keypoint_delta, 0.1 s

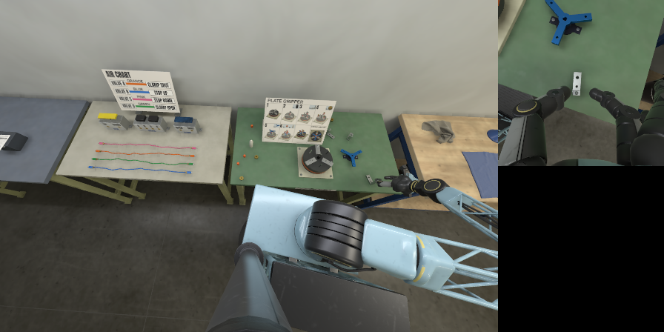R 789 971 317, -8 88 48, 97 -5 24, 33, tips 0 -31 176, 30 124 157, 0 26 178, -30 124 158. Camera 1072, 0 92 38, 100 0 0

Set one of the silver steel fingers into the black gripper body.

R498505500507501501498500499t500501500i500500500m500501500r500500499
